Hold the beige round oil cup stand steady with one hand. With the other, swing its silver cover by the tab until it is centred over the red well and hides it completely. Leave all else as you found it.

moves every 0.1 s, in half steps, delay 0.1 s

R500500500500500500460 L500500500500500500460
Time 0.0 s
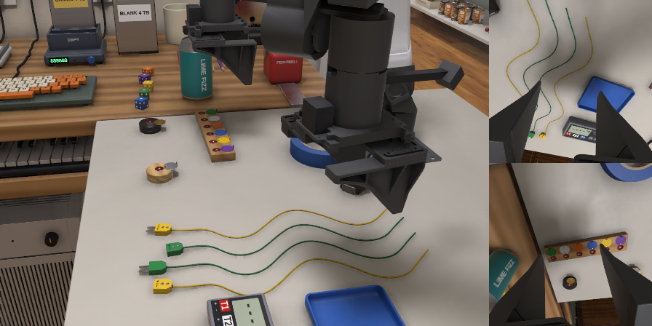C530 R497582461503600499528498404075 L535582370502600500528499404075

R496502498500504500460 L496502505502506501460
R492504494502508501460 L489508510506512502460
R486506487502514501474 L478508515508522506472
R482506481502522501500 L473508521509530508500
R480504481502526501500 L469504522510534511500
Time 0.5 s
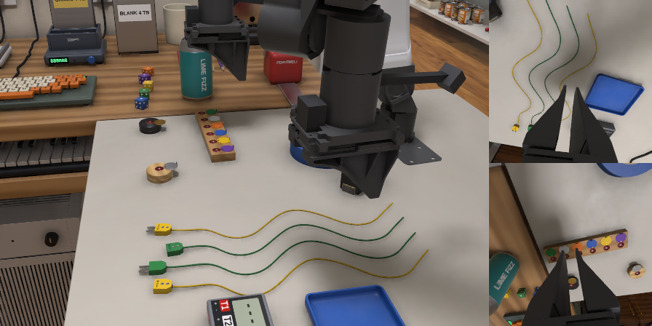C530 R496583459503600499521499402014 L533583372499600503518503402013

R480504481502526501500 L469504522510536511500
R480504481504526502500 L468502523510538511500
R482506481504526502500 L468502523510538513500
R482504481502528501500 L468504523510538513500
R481502479501528503500 L469504522509536515500
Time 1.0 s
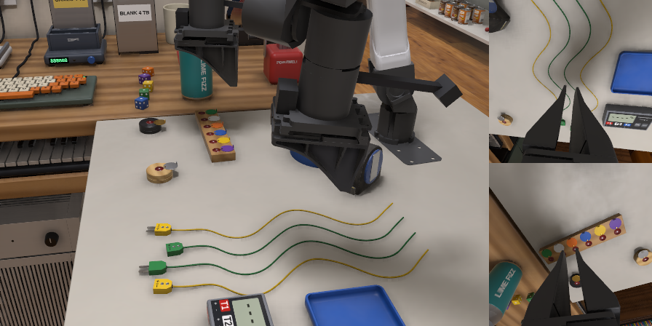C530 R492583454503600500497500400014 L525583376491599513484511402013

R481502479501526503500 L469506522509538515500
R483502480502526501500 L473504523509538515500
R483504480502526501500 L473504523508536517500
R483506478502526501500 L471504522507536518500
R483506478502526501500 L472508520506536518500
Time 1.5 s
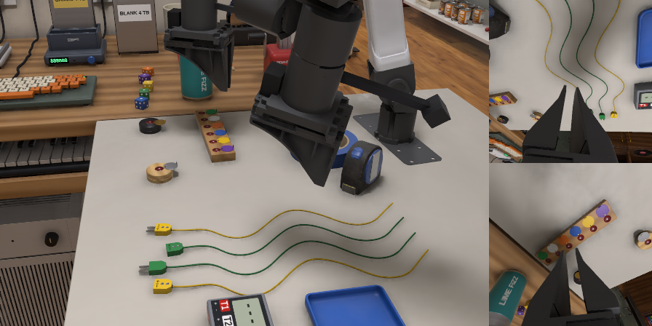C530 R489584449502600500475501403014 L518583380482596523454512412013

R483504480502526501500 L478514517503536514500
R480504481504528502500 L478512515503536514500
R482504481504528502500 L478502515503536519500
R482506481502526501500 L479496519504536521500
R484506482502526501500 L481496518504536521500
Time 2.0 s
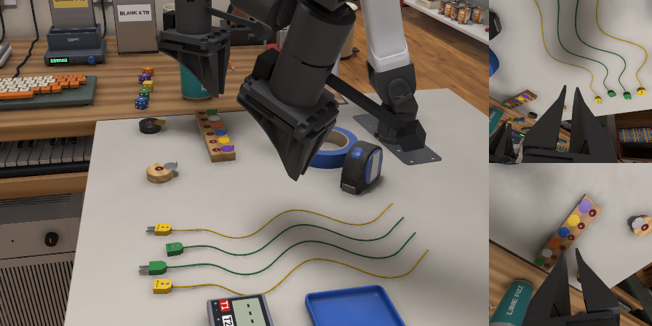C530 R486585445502600501454502411014 L511583383476592531430505429013

R482508481502526501500 L479490519504536521500
R483506480501526503500 L474484519505534524500
R482506481501526503500 L473482523504534526500
R483506480502526501500 L475488522503534528500
R483508480502526501500 L476492520502534525500
